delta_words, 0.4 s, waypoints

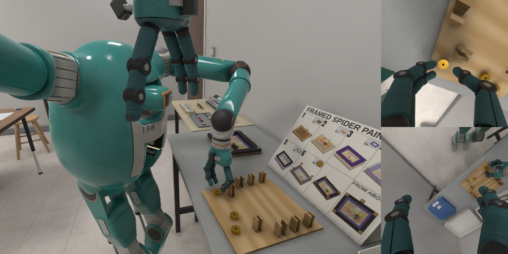R -35 69 302, 0 100 0, 42 0 91, 126, tips 0 -75 146, 12 74 147, -12 74 147. L 93 451 602, -2 100 -1, 59 0 -80, 32, tips 0 25 145, 12 -24 147, -12 -24 147. Base. Camera 1264, 0 37 93, 100 1 0

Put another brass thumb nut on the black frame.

R down 1i500500500m500500500 L right 2 down 28 tipaway 1 tipright 1 open 1t500500500i500499500m500500500 B500500500
